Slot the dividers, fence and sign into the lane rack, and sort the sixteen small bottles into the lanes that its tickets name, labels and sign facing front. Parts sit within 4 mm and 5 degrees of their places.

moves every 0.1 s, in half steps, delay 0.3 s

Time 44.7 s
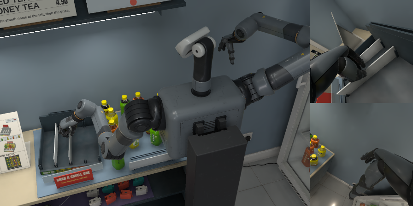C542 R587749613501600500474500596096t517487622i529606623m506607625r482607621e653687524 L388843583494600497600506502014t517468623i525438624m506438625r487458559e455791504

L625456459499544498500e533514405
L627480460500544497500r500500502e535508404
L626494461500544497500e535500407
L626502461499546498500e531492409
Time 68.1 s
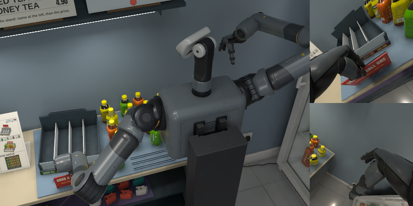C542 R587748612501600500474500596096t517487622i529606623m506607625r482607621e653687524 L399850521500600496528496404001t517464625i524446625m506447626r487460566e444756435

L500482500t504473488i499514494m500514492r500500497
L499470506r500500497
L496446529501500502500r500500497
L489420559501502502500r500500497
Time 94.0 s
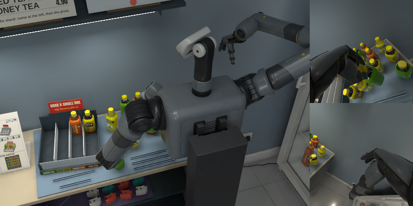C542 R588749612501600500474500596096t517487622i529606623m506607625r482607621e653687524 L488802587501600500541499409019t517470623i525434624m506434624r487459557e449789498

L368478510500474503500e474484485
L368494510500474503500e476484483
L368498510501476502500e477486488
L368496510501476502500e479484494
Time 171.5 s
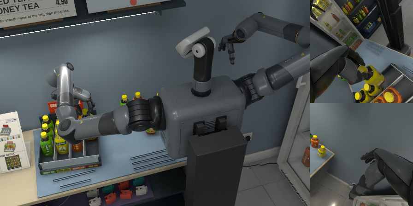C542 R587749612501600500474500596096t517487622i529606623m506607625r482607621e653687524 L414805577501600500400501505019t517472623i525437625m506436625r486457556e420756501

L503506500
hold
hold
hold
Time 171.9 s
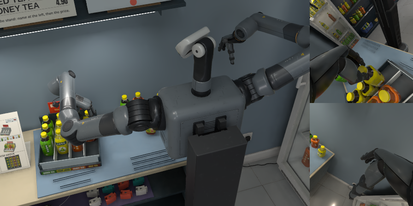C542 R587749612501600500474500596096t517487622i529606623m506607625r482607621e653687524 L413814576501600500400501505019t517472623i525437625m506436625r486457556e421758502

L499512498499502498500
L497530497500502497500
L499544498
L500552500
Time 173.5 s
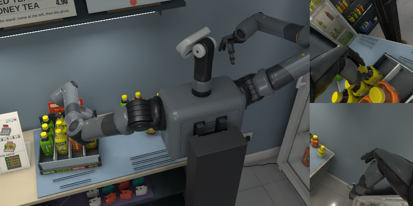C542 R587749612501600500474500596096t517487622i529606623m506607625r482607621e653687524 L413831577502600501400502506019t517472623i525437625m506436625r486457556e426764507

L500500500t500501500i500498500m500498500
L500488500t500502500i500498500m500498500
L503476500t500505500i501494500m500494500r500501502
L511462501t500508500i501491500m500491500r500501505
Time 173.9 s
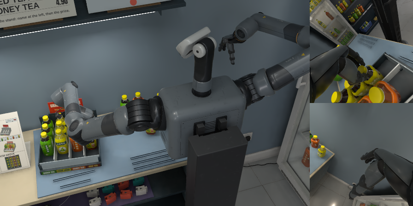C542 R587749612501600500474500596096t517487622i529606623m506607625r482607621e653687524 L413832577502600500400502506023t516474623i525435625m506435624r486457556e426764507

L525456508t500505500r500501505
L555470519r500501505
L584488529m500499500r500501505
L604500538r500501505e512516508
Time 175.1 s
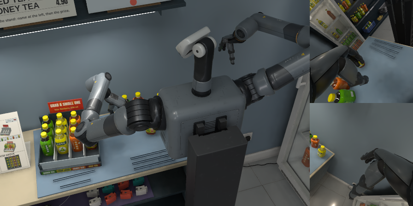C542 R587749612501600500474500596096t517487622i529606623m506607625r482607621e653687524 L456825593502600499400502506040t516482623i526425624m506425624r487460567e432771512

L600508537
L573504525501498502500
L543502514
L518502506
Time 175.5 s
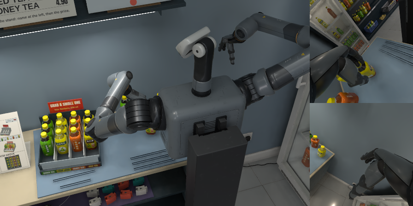C542 R587749612501600500474500596096t517487622i529606623m506607625r482607621e653687524 L484828603502600499400502506040t516482623i526425624m506425624r487460567e444775524

hold
hold
hold
L500518500t500497500i500502500m500503500
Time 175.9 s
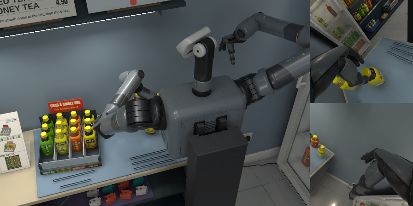C542 R587749612501600500474500596096t517487622i529606623m506607625r482607621e653687524 L492829606501600499400501505040t516482623i526425624m506425624r487460567e447776527

L500536500t500492500i499508500m500508500
L500534500t500489500i499511500m500512500
L497520500t500492500i499508500m500508500
L499510498502500499500t501494499i500503499m500503499r500500499
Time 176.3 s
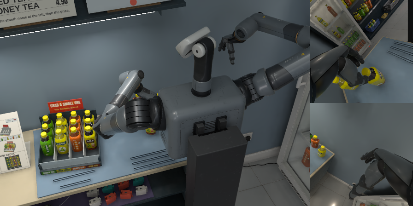C542 R587749612501600500474500596096t517487622i529606623m506607625r482607621e653687524 L492830606501600500400501505039t516481623i526426624m506425624r487460567e447776527

Lt502485496i500506498m500506497r500500497
Lt503475491i499511496m500510495
L500500500t503475491m500511495r500500497
L500496500t503475491i499513496m500513495r500500497
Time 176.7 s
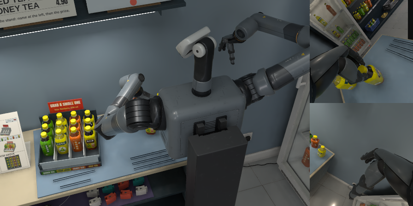C542 R587749612501600500474500596096t517487622i529606623m506607625r482607621e653687524 L492835606501600500400501505021t517472623i525435624m506434624r487460566e448777526

L500492500r500500497
L495484497r500500497
L485472491r500500497
L461450472
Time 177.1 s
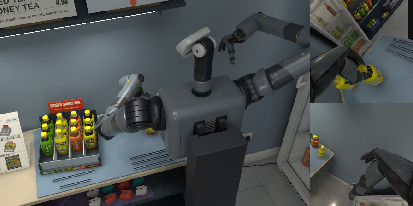C542 R587749612501600500474500596096t517487622i529606623m506607625r482607621e653687524 L492835606501600500400501505019t517470623i525435624m506435624r487460562e448777526

L435430453500496500500r500499498
L413418435500494500500
L401420424499492498500
L397438416497488500500r500499499
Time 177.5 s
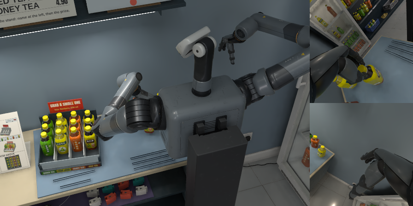C542 R588749613501600500474500596096t517487622i529606623m506607625r482607621e653687524 L486828602501600500400501504019t516470623i525435624m506435624r487459559e441776520

L399458415497486500500
L399478415497484500500
L400492417500484500500
L399498418500484500500
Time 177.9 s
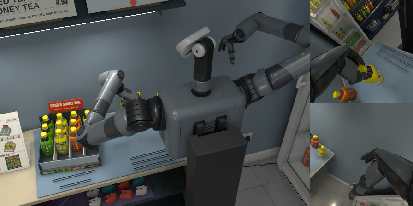C542 R587748612501600500473500596096t517487622i529606623m506607625r482607621e653687524 L465813586501600500400501496019t516470623i525435624m506435624r487458557e428770500

L397498419497484500500
L394500424497486500500
L395502436498490501500
L404504460498492501500
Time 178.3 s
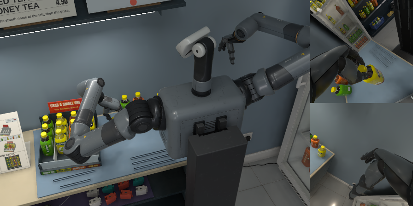C542 R587749612501600500473500596096t517487622i529606623m506607625r482607621e653687524 L446811571501600501401501486019t516470623i525435624m506435624r487458557e425765483

L416504486498494501500
L443504513
L470504527
L489502525
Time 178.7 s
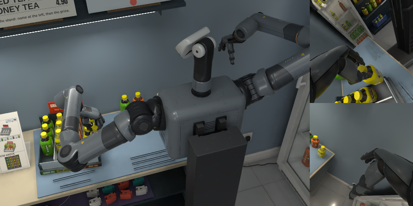C542 R587748612501600500473500596096t517487622i529606623m506607625r482607621e653687524 L424812557501600501403501478019t516470623i525435624m506435624r487458557e424760472

L497500513
hold
hold
hold
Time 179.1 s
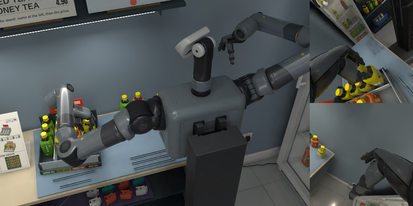C542 R587749613501600500474500596096t517487622i529606623m506607625r482607621e653687524 L415814561501600500403501476019t516470623i525435624m506435624r487458557e422761478

hold
L500516503502494499500
L500534503502490496500
L501548502
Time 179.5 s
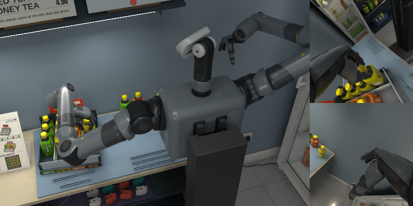C542 R587748612501600500474500596096t517487622i529606623m506607625r482607621e653687524 L415814561501600500403501476019t516470623i525435624m506435624r487458557e422761478

L501552502500498500500
L500550503
L499542506
L499532506
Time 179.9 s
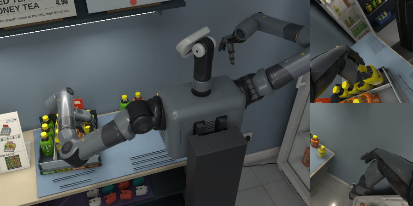C542 R587749612501600500474500596096t517487622i529606623m506607625r482607621e653687524 L415821561503600501404503472019t516470623i525435624m506435624r487458557e424763478

L501522504
L501510502
hold
hold
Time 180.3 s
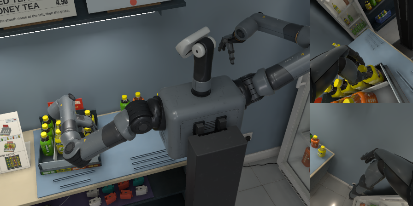C542 R587749612501600500474500596096t517487622i529606623m506607625r482607621e653687524 L415831563502600501404502472019t516470623i525435624m506435624r487458557e426767482

hold
L499506498t502481494i499510498m500510497
Lt501493498i500503499m500503499
Lt500501500i500499500m500499500
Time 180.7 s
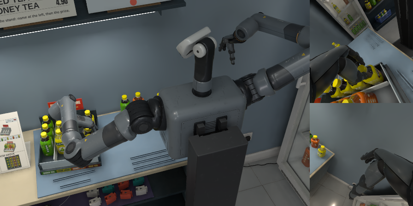C542 R587749612501600500474500596096t517487622i529606623m506607625r482607621e653687524 L415831563502600501404502472019t516470623i525435624m506435624r487458557e426767482

L499504498t500501500m500499500
L499494498t500502500i500498500m500498500
L500480500t500502500i500498500m500498500
L505462503t500506500i501494500m500495500r500501501
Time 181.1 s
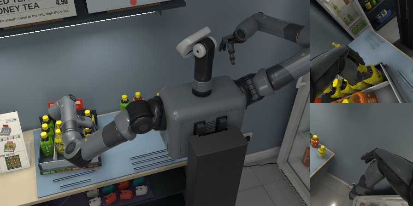C542 R588749612501600500474500596096t517487622i529606623m506607625r482607621e653687524 L415832563502600501404502472021t516472623i525434624m506434624r487458557e426767482

L516454510t500508500i501492500m500493500r500501505
L538466531500498500500i501494500r500502506e495494509
L559484553500494500500i500498500r500501506e501504523
L576494570500492500500r500500505
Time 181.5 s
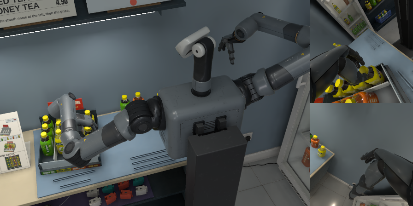C542 R587749612501600500474500596096t517487622i529606623m506607625r482607621e653687524 L415828563502600501404502472028t516475623i526431624m506431624r487458557e425766481

L587500581500490500500
L593500584500488500500r500500502
L595498580500486500500
L595498580503484500500
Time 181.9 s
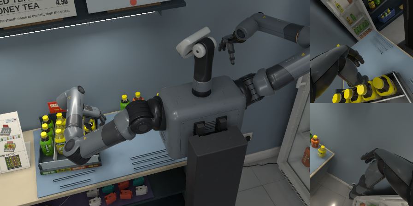C542 R587748612501600500474500596096t517487622i529606623m506607625r482607621e653687524 L429823575502600500405502468039t516481623i526425624m506425624r487460565e426768488

L593500581503482500500i500499500
L593502581500482500500
L593504581500482500500
L593508584501480502500
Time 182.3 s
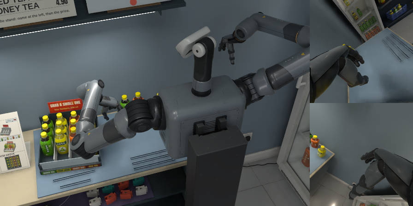C542 R587749612501600500474500596096t517487622i529606623m506607625r482607621e653687524 L447823591502600500409501459040t516481623i526426624m506425624r487460566e430772497

L594508583503480500500
L593510581503482500500
L593510581501484502500
L593510581501486502500
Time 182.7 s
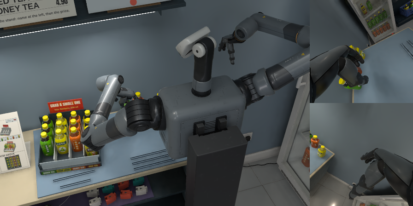C542 R587749612501600500474500596096t517487622i529606623m506607625r482607621e653687524 L467824609501600499415501447040t516481623i526425624m506425624r487460566e438777512

L592510580503488500500
L586510576503492500500
L577508569500494500500
L554506549
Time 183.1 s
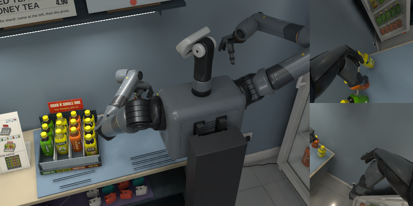C542 R587749612501600500474500596096t517487622i529606623m506607625r482607621e653687524 L490826629501600499423500436040t516481623i526425624m506425624r487460566e454777532

L531504529503496500500
L512502511503498500500
hold
hold
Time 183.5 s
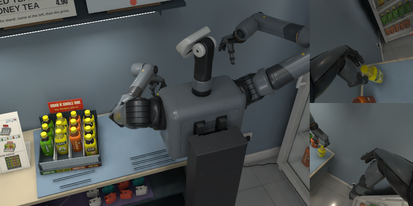C542 R588749613501600500474500596096t517487622i529606623m506607625r482607621e653687524 L505828642501600499425500434040t516481623i526425624m506425624r487460566e465773543

hold
hold
hold
L500520500t501495500i500505500m500505500
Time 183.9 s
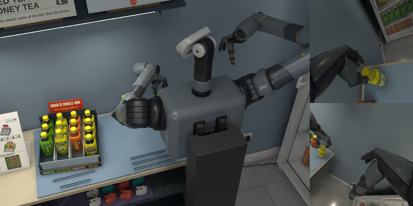C542 R587748612501600500474500596096t517487622i529606623m506607625r482607621e653687524 L505828643501600500426501433040t516481623i526425624m506425624r487460566e465773543

L500538500t501490500i499510500m500511500
L500534500498500501500t500489500i499511500m500512500
L500520500t500491500i499507500m500505500
Lt500504500i500504500
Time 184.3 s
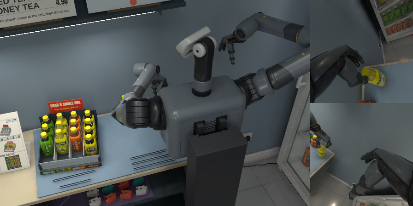C542 R587749612501600500474500596096t517487622i529606623m506607625r482607621e653687524 L505831643501600500426501433035t517479623i526427624m506428625r487460566e467773543

Lt501497499i500502499m500503499
Lt502485496i500506498m500508497r500500498
Lt503474492i499510497m500512495r500500497
L500496500t503473491i499511497m500512495r500500497
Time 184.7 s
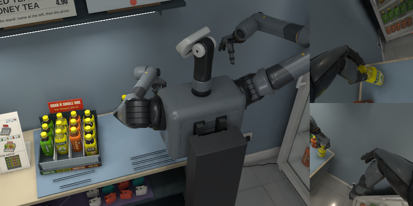C542 R587749612501600500474500596096t517487622i529606623m506607625r482607621e653687524 L505834643501600499426500433022t516474624i525435625m506435625r487460566e468773544

L499492498t503473490i499513496m500514494r500500497
L495484497r500500497
L487472490t502475491r500500497
L466450474t502476492r500500497
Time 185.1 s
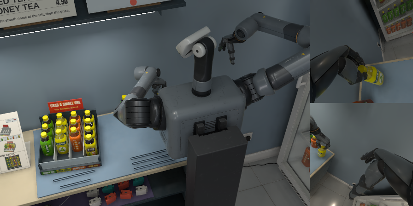C542 R587749612501600500474500596096t517487622i529606623m506607625r482607621e653687524 L505834643500600499426500433019t517471623i525436624m506436624r487460563e468773543

L439428457t502477492i499512496m500513495
L416412442t502478492r500499498
L400406432t502479493i499511497m500512495r500499498
L393404427500498500500t502480494
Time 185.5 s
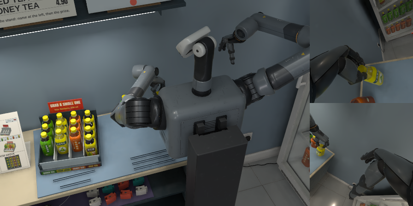C542 R588749613501600500474500596096t517487622i529606623m506607625r482607621e653687524 L500827639500600499426500433018t517471623i525436624m506436624r487460559e459775538

L396404428i499510497r500499499
L396406428t502481494m500511496
L396410428497498500500t502481494i499509497r500499499
L396424428t502482494m500510496
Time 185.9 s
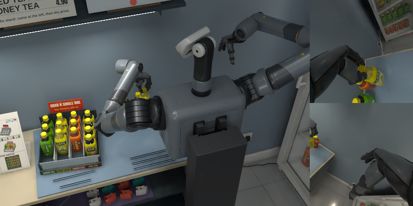C542 R587749612501600500473500596096t517487622i529606623m506607625r482607621e653687524 L482810627500600501426501432019t517471623i525436625m506436625r487459557e446775527

L396442428497498500500
L393464427499498498500
L393482427499498498500
L393494427497498500500
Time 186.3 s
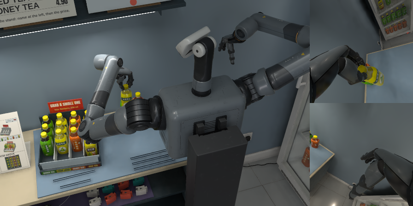C542 R587749612501600500473500596096t517487622i529606623m506607625r482607621e653687524 L460792611500600500427500431019t517472623i525436625m506436625r486457556e432770513

L395496429498496501500t502480494m500511495
L396496428
L395496426500498500500
L393498427499496498500
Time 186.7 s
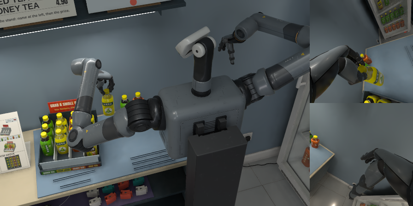C542 R587749612501600500473500596096t517487622i529606623m506607625r482607621e653687524 L437788596501600500428501430019t516472623i525436624m506437625r486457556e426767498

L396498428
L396498428498498501500
L399498431498498501500
L405496435498498501500
